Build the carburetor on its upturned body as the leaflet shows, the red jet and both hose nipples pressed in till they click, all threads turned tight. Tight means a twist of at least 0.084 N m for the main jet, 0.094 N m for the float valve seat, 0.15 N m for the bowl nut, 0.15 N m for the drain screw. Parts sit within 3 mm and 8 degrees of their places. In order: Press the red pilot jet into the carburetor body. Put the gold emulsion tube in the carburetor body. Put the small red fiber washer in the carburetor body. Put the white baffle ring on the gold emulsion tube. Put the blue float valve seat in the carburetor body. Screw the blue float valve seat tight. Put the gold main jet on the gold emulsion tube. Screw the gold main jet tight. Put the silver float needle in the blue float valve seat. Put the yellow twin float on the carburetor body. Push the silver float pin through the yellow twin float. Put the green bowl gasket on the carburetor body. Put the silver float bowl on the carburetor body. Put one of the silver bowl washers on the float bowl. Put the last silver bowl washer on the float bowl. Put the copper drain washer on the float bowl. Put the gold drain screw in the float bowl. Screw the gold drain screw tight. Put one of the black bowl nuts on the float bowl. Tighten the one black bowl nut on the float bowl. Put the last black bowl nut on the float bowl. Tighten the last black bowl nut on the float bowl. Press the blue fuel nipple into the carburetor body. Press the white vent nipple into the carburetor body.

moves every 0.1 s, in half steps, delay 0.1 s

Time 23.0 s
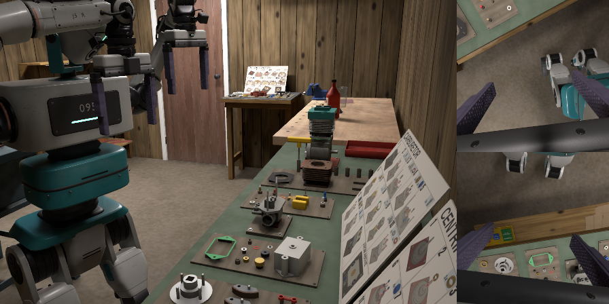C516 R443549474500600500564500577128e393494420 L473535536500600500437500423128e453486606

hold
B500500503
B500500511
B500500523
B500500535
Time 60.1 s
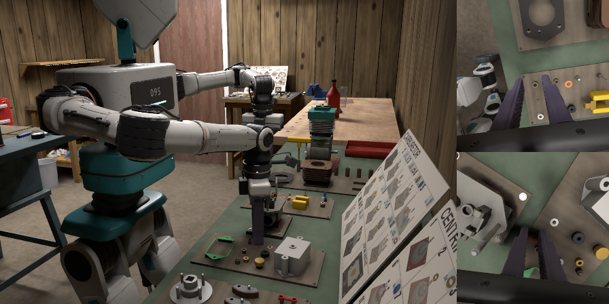C516 R519621462500600500503500400017e466539412 L530600548500600500593500464030e515531622

R499488501
R500476500500494500500
R503478497500480500500
R499492499500466500500
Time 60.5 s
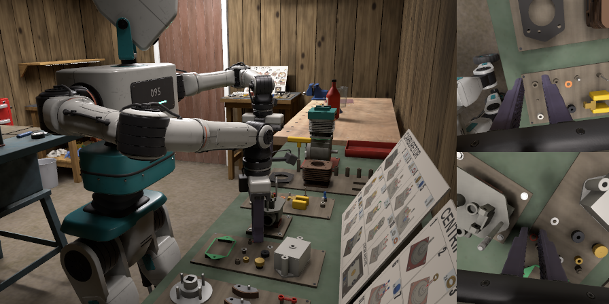C516 R519618462500600500507500400018e466537412 L530600548500600500593500464030e515531622

R499498501500460500500
R499498501500458500500
R499498501500458500500
R499500501500458500500
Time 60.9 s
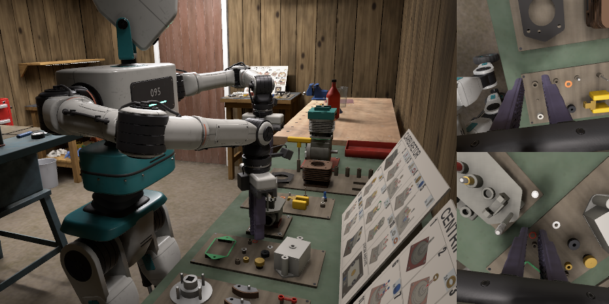C516 R519618462500600500537500407018e466537412 L530600548500600500593500464030e515531622

R499500501500458500500
R499500501500458500500
R499500501500458500500
R499500501501458501500
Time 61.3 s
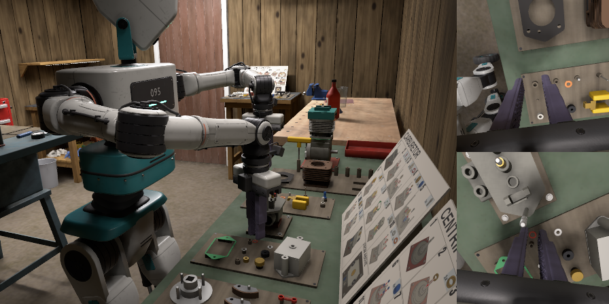C516 R519618463500600499564500423018e466537412 L530600548500600500593500464030e515531622

R499500501501458501500
R499500501500460500500
R499500501500464500500
R499500501500470500500
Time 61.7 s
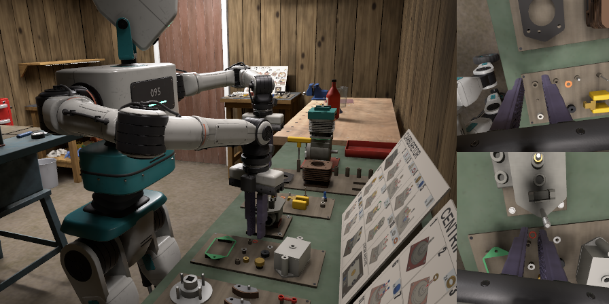C516 R518618463500600500585500447018e466537412 L530600548500600500593500464030e515531622

R499500501500482500500
hold
hold
R501510499
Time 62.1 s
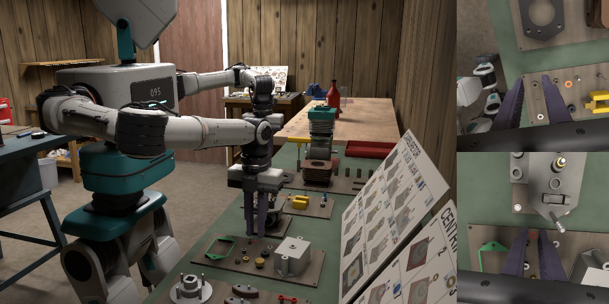C516 R518618463500600500590500457018e466537412 L530600548500600500593500464030e515531622

R500520497500502500500
R500520497
R501514499
R500508500
